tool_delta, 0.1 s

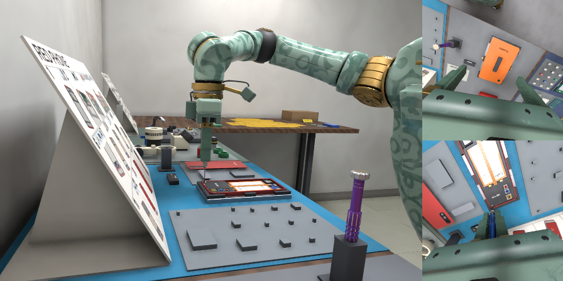R -6 143 624, 0 100 0, 9 0 -100, 13. L 231 -13 150, 0 100 0, 40 0 -91, 110. Base. Camera 221, 1 18 98, 100 -5 0

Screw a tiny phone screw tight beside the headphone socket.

R500500499500500500494 B500500500
